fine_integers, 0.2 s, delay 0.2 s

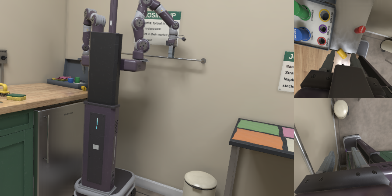R 173 -387 1274, 0 0 -100, -100 -1 0, 54. L 216 369 1064, 16 -1 -99, -6 -100 0, 50. Base. Camera -1624 -807 1270, 94 30 -18, 32 -94 9
17316,-38684,127363,-22292,22096,-27,5360,21613,36868,106434,31261,-966,2598,5001,0,0,0

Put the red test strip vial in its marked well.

17288,-38794,127327,-22289,22092,-26,5360,25810,32665,105438,31275,871,4092,5007,13,-7,-2
